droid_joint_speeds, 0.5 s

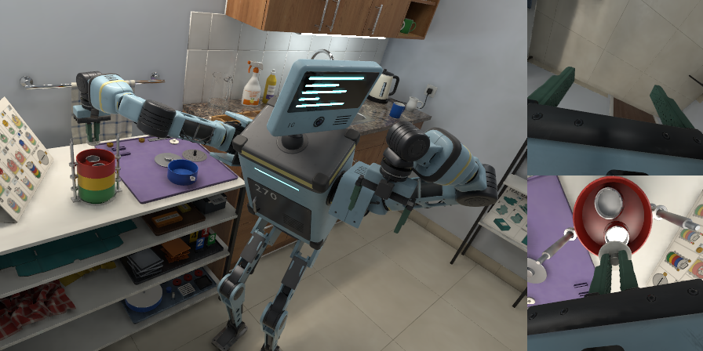R joints 140 11 88 84 -111 -90 11, 364 -655 233, 0 0 -100, 96 -29 0, 12. L joints 31 123 40 112 -40 109 -137, 305 342 425, 0 0 -100, 0 100 0, 110. Torso joints 383. Base. Camera 1134 427 921, -78 -38 -50, -53 82 20

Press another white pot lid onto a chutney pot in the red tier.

[-0.13, 0.00, 0.16, 0.08, 0.12, 0.16, -0.03, 1.00, 0.00, 0.00, 0.00, 0.00, 0.00, 0.00, 0.00, 0.00, -0.001, 0.000, 0.000, 0.000]
